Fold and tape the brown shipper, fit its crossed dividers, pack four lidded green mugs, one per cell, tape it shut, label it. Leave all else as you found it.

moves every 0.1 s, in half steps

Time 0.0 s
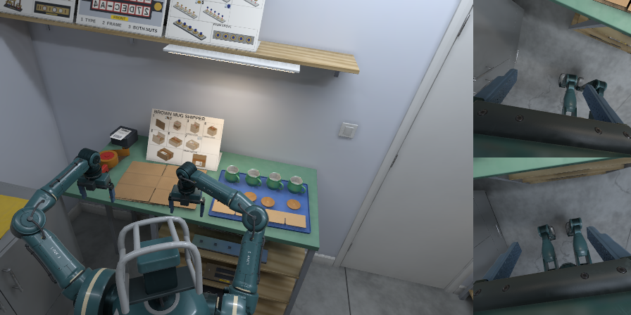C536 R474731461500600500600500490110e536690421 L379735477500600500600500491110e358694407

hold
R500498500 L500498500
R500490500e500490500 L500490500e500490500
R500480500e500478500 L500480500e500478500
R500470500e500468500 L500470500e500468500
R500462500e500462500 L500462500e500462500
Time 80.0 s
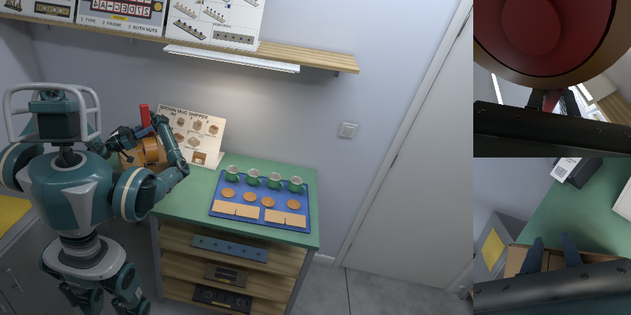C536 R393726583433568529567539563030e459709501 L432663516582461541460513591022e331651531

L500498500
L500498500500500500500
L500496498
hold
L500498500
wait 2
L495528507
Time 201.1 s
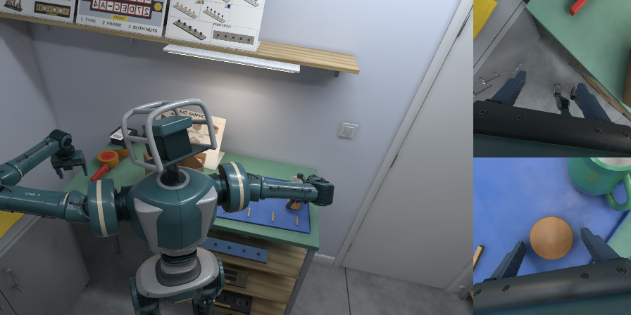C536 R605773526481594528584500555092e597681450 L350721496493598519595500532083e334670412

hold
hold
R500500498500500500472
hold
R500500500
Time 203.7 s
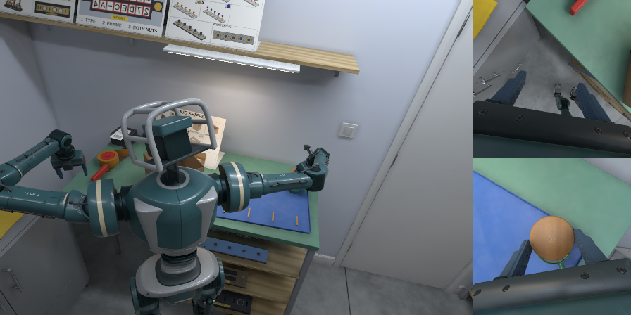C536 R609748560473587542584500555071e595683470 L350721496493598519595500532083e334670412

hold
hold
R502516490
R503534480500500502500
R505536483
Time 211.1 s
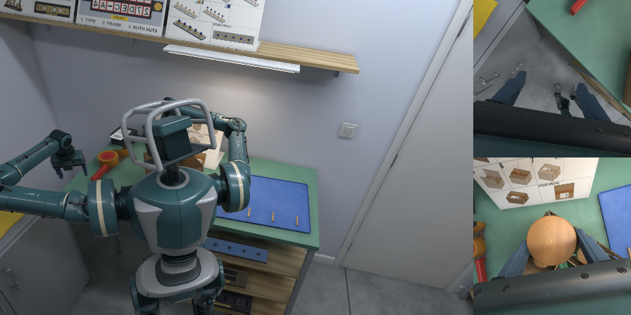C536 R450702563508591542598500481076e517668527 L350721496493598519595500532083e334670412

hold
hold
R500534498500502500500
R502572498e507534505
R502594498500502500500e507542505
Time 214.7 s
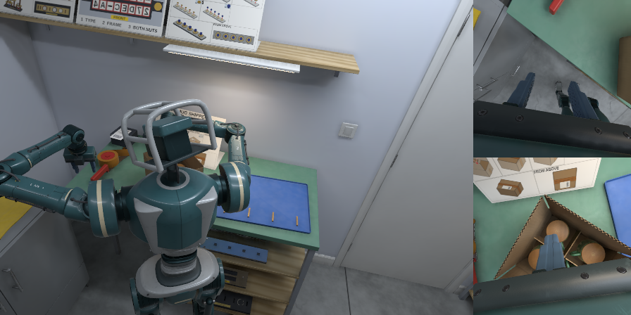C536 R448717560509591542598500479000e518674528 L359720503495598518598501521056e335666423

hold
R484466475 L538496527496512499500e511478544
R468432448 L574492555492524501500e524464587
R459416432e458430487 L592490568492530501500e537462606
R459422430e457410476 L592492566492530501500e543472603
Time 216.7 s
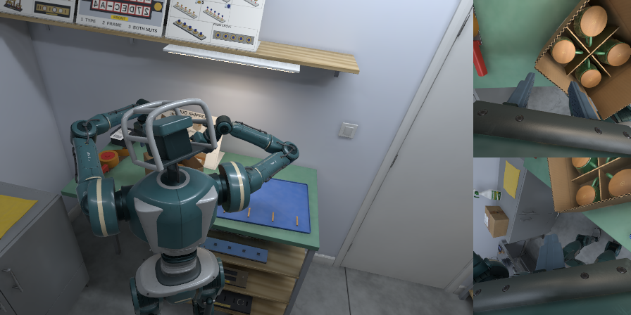C536 R469693504432573495559560554000e573681507 L417714546500600500589500455056e378658481

R550558537553464521500
R548560543557462514500
R549560545556460507500 L500500500
R549562543554458503500
R550562541553456499500
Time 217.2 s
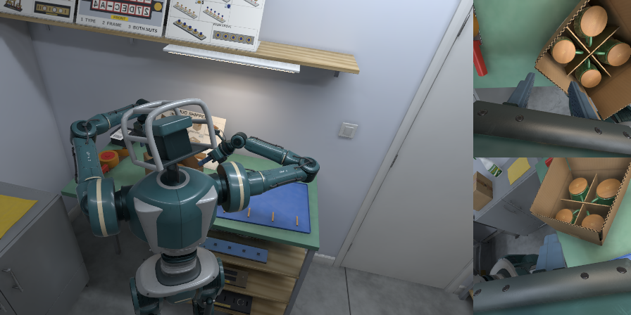C536 R482709515425566503527527592000e590681483 L417714545500600500589500455056e378658481

R550562541551454497500
R548558539547454496500
R530538523531470497500
R511514508
hold
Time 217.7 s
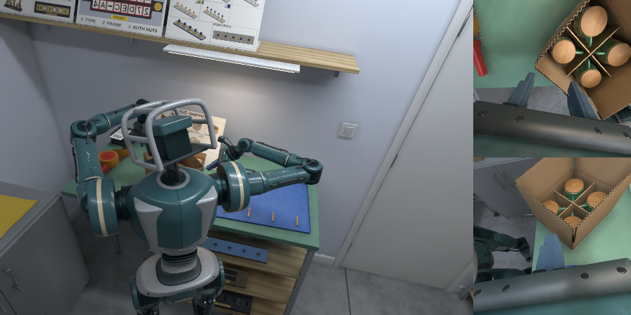C536 R490719521426567502503500600000e592679477 L417714545500600500589500455056e378658481

hold
hold
B500502497
B501506492
B503512486
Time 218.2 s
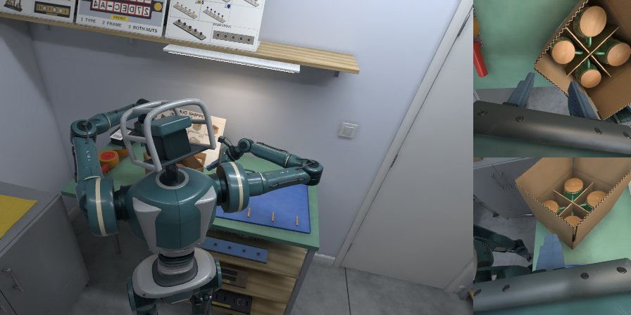C536 R490719521426567503504500600000e592679476 L418714546500600500589500454056e378658482

B504517481
B505521476
B506524471
B506528467
R500500500 B507531463
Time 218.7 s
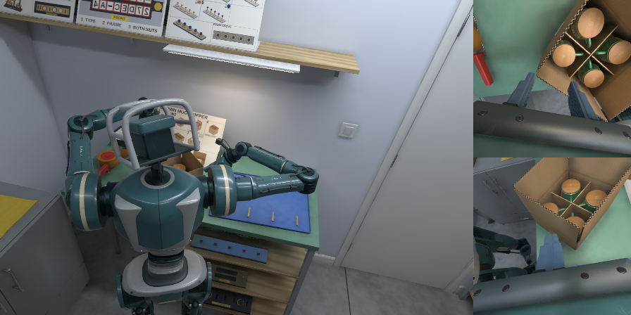C536 R487719517426567511514500599000e585679464 L418714550500600500584500445056e372658489

B508534460
B509536458
B509537457
B509537456
B510538455
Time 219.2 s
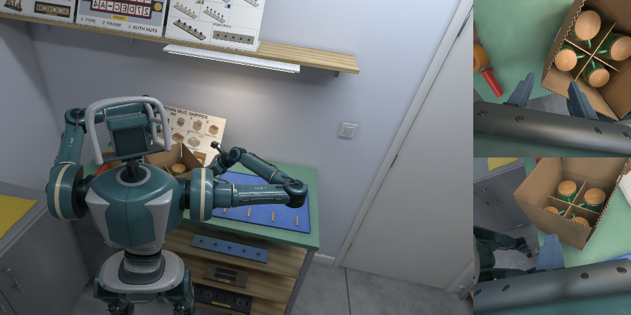C536 R482719512429567522530500595000e571679444 L419714555500600500574500433056e364658503

B510538455
B509536456
B508534459
B508532462
B507530465
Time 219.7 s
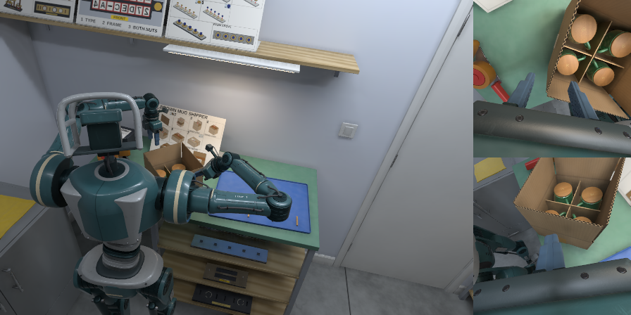C536 R477719508433567533544500590000e554679427 L421714561500600500563500422056e359658517

B506527469
B505523473
B504518478
B503514483
B502509489
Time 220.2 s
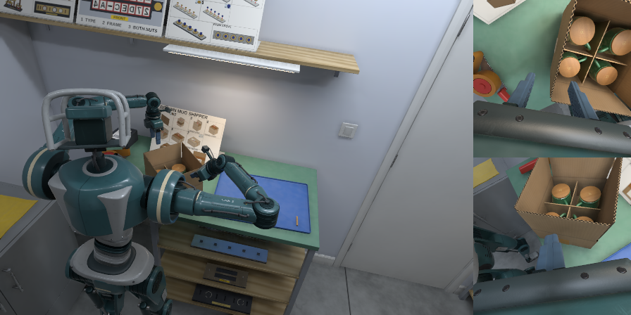C536 R474719507436567538552500586000e542679418 L422714564500600500556500417056e357658526

B501505494
hold
hold
hold
hold
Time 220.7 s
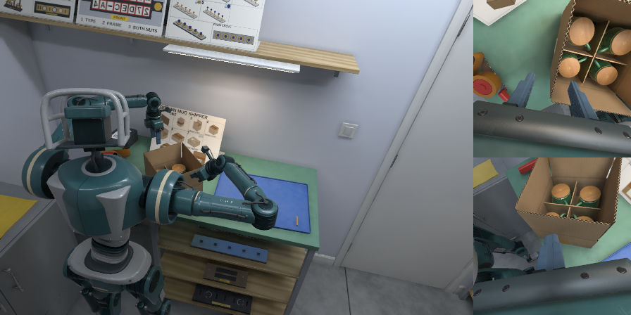C536 R474719506437567539552500585000e541679417 L423714564500600500555500417056e357658527

R496528499 L496530499
R494558501 L494558499
R492572501 L492572501
R494564501 L494566501
R496540499 L496542499
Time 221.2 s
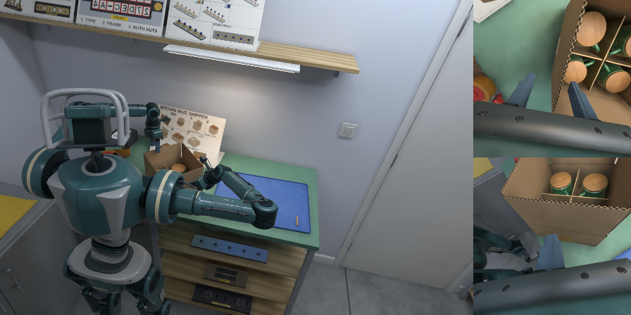C536 R472733507436567539552500585000e541682420 L421728564500600500556500417056e355664529

hold
hold
hold
R485502526 L514500478e507488497
R469502550 L528502456
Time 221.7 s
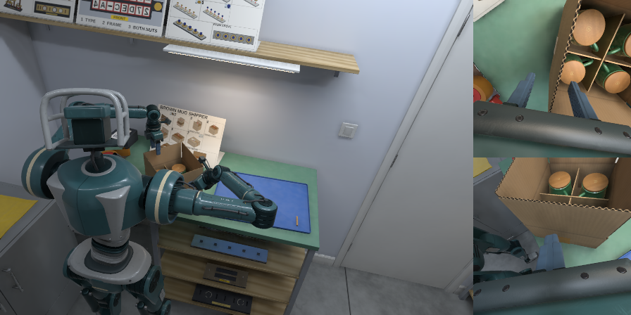C536 R470734510437567539552500585000e541684422 L423729561500600500555500417056e355665529

R467500553 L532500453498500500500
R472498544 L529498460
R473502538 L525500462
R474508536 L525506460
R476516536 L525512462
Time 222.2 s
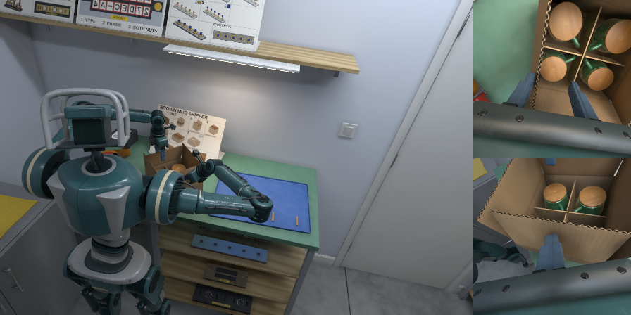C536 R463735521437567539552500585000e541693437 L430730550500600500556500417057e359663529

R476522534 L525518462
R479526531 L525522462
R483528528 L522528463
R486530522 L520532465
R489534518 L518536469e518510499
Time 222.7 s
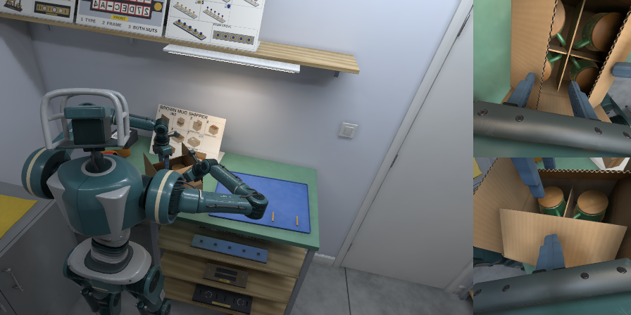C536 R458741528436567539552500585000e538700446 L436736542500600501556501417057e363665528

R491538515 L515540472
R494540509e494510513 L514544476
R497538506 L512548480
R500532502 L509550485
R502522498 L504550490
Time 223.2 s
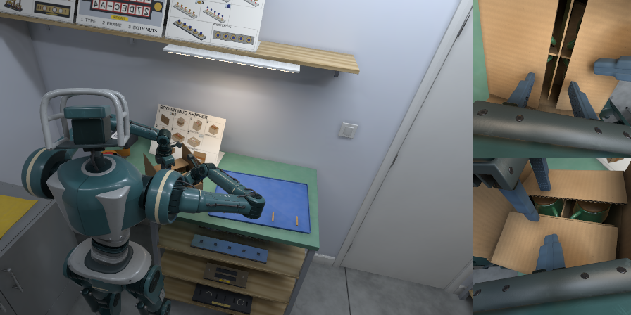C536 R456748530436566539552500585000e536703450 L439747537500600501556501417056e367670529

L501548494
L501532496
R500504498 L500516498
hold
hold
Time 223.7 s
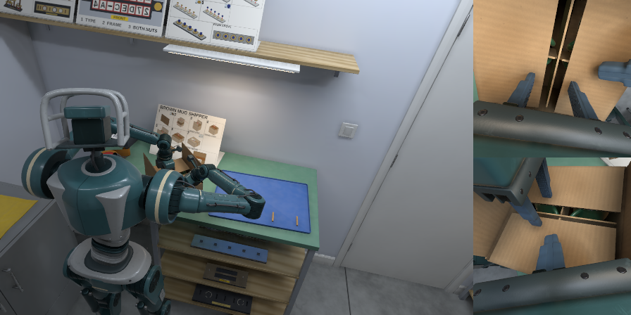C536 R456749530437567539552500585000e536703450 L439752537500600501555501417056e368673529

R512456490500492500530
R524412480500486498500
R530390477500484498500
R529392483498482498500
R533396496498482500500
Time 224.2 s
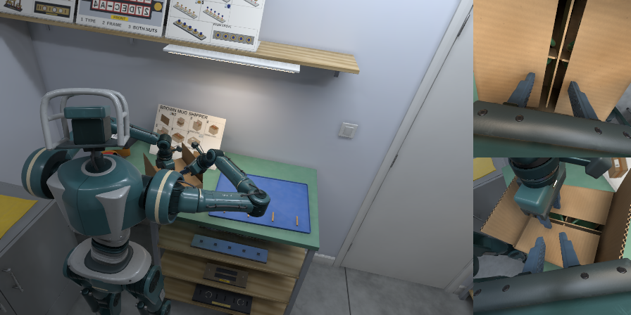C536 R463726526433568530541500591029e539695446 L439752537500600501555501417056e368673529

R534406514500482500500
R532444550500482500500
R528484586498482498500e473508587
R527510606498484498500
R526516610500484498500
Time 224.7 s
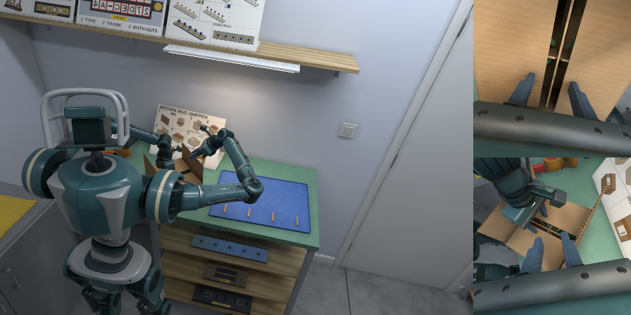C536 R470717544430569519526500597030e534695462 L439752537500600500556500417056e368673529

R526518608500484498500
R525520606500484498500
R517536588500488498500
R509552564500492498500
R495560528500496498500
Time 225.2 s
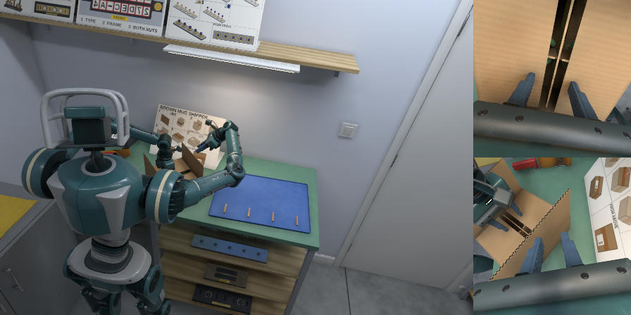C536 R475726566428569510514500599030e517696485 L439752537500600500556500417056e368673529

R478556496e499520496
R466538476
R460516471
R458512471
R458520471
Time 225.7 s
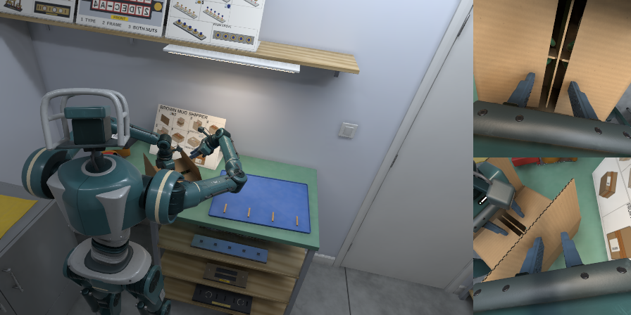C536 R465733560429569511514499599030e520701482 L439752537500600500556500417056e368673529

R458528473
R464534476 L500504498498500500464
R469540479 L500502498
R475546481 L500492500500500498500
R482552487 L498454502505498493500e478466500
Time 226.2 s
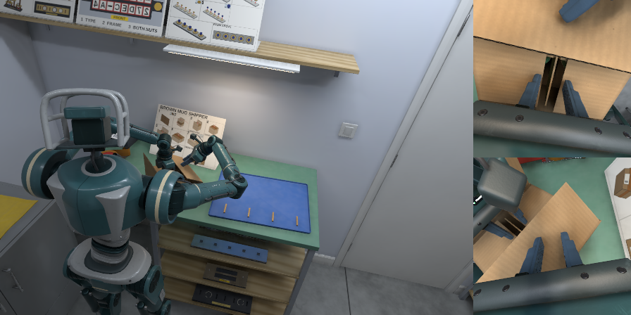C536 R457740555428569511514500599030e521706478 L439750536501600501556500417032e368673529

R488556490 L499412504509498485500e464440498
R495552495 L501388504511500482500e454432494
R500546498 L495388503511500484500e449438491
R504530501 L468406507511500484500
L439432510511500484500
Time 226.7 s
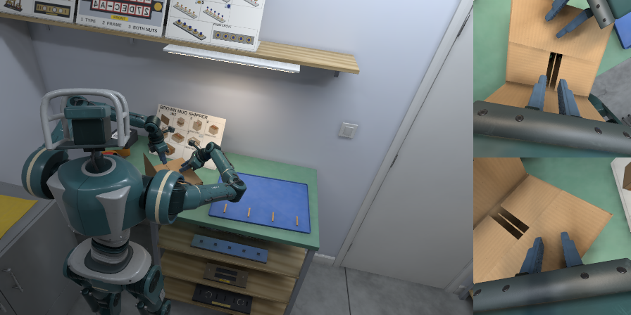C536 R456748554428569511514499599030e519709477 L435724537516598512556500417020e354658527

L412464513509500483500
L398488517509500483500e368500479
L392498516511500484500e361510468
L400498513511500484500e373518460
L437500510e422512470
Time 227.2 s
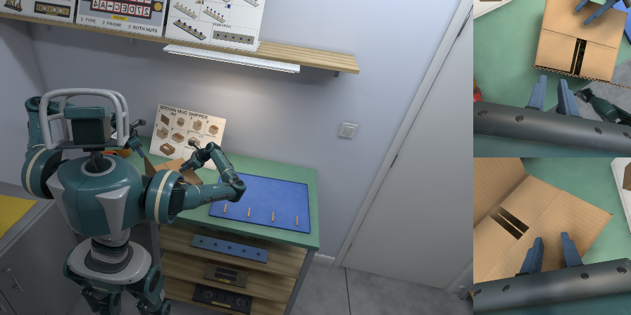C536 R455748554428569511514499599030e519709477 L409720540531593521556500417020e320658520

L477502506e473506489
L502502502e498500500
hold
L500502500500500500500
L500500502
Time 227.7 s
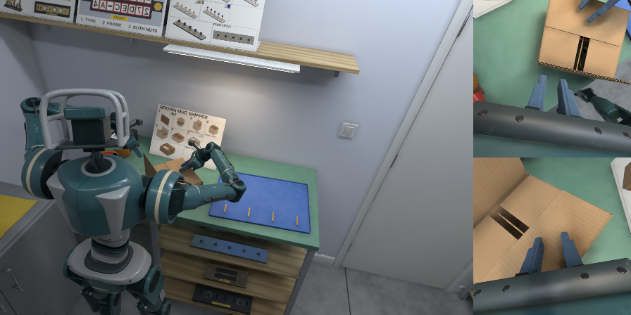C536 R455748554428569511514499599030e520710477 L408720541531593521556500417020e317659519

L502506502
L508538503
L513568506
L520564512
L529540519
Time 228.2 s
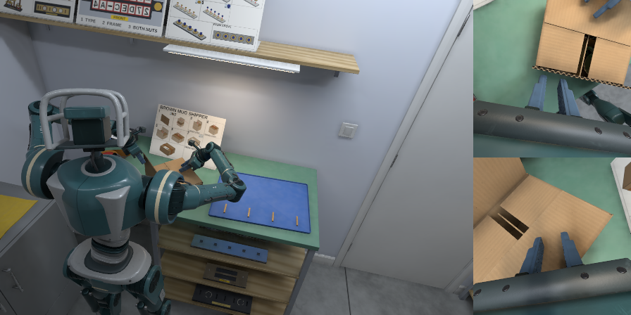C536 R455748554428569511514499599030e520710477 L411731542531593521556500417020e320663522

L538520525
L542514527
L544516530e548502516
L543522532
L542532529
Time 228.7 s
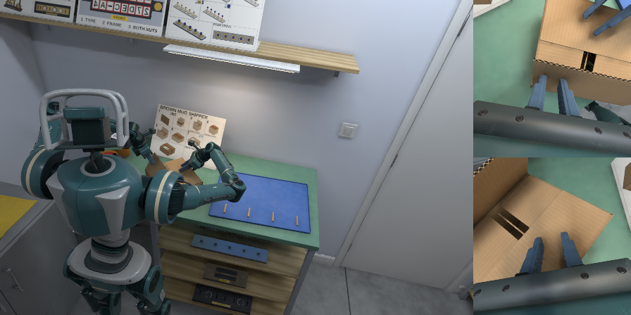C536 R455748554428569511514499599030e519710477 L421736549531593521556500417020e331665526

L538540527
L530546523
L525548519
L516550513
L509548508
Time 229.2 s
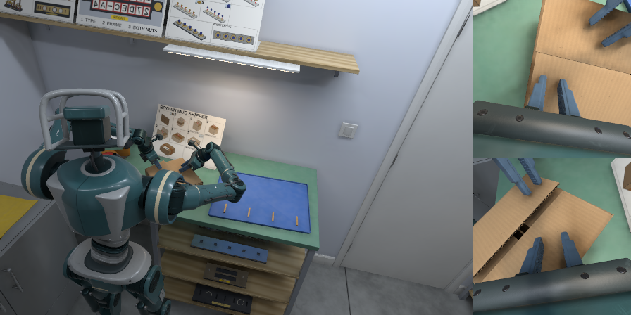C536 R455748554428569511514499599030e520710477 L427747553531593521556500417020e339672529

L505536505
hold
hold
hold
R502504502498500498512
R493494503498502498500
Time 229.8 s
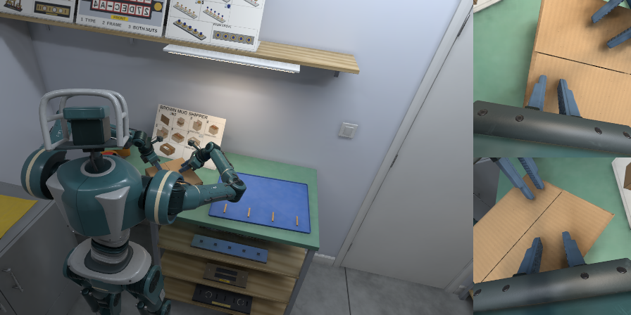C536 R455748553429569511514499599039e520710477 L427749553531593521556500417020e340674530

R467490504e494492511 L501516504
R442498504e484494520
R426502504
R428506504
R449514503
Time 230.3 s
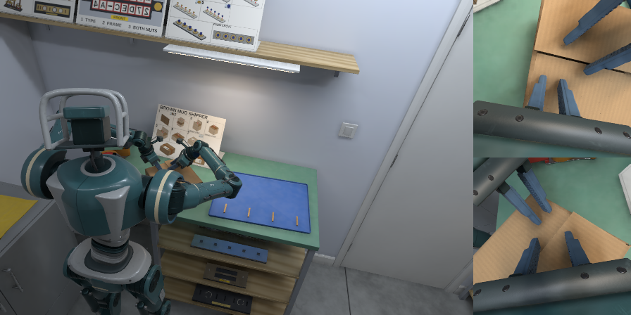C536 R440747554429570511515499599042e516709482 L427749553531593521556500417020e340674530

R471524503 L501514504500500500540
R487524502 L501510504
R496520501 L497502506498498502500
L467480513491492507500
L436460516484484511500e465470490
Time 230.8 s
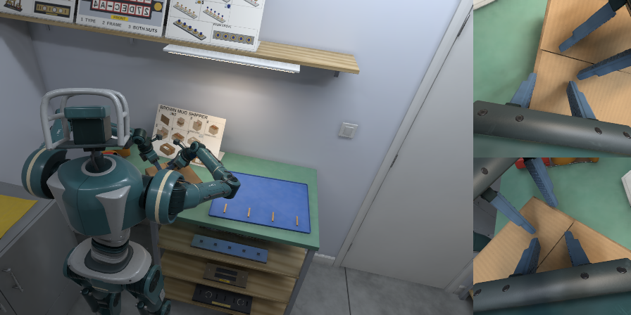C536 R437748554428568511515499599042e514711483 L423746554527594518559498420056e339673529

R504520499 L410464515477478516500e452468486
L394482516470474519500
L385492521468472521500
L381496518468472523500
L382504516470472523500e466500488
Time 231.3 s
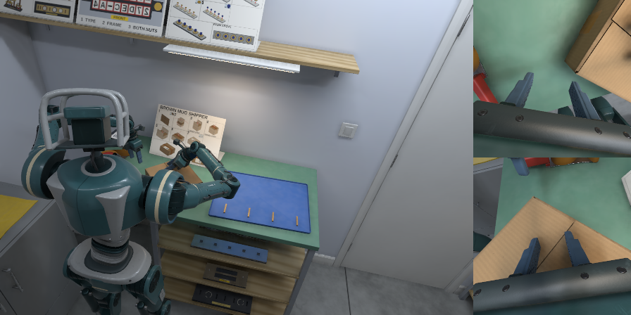C536 R437748554428568511515499599042e514711483 L394741558509600497578491438060e326669526

L384516517470472523500e475504492
L387528517470472523500e481514495
L390538516470472523500e486526498
L390544516470472523500e496528501
L394544516470472521500e507532507
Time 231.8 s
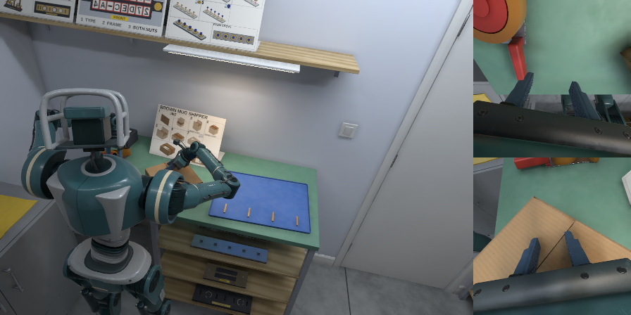C536 R437748554428568511515499599042e513711483 L365750561494595469592494462060e321674524

L396544517470474521500e515534509
L402542514472476522500
L438526508483484515500
L479510503
L500500502500500502500
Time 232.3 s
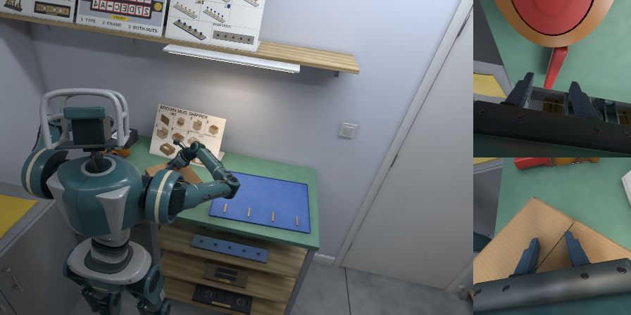C536 R437748554428568511515499599042e514711483 L349756563489588453597500477060e324681526

hold
hold
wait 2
L501502504
L501504504
L499504504
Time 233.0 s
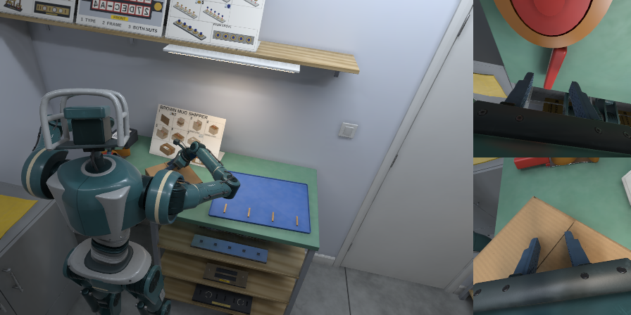C536 R437748554428568511515499599042e514711483 L349756563488587453597500476060e325681526

hold
hold
hold
L502530502
L502558502
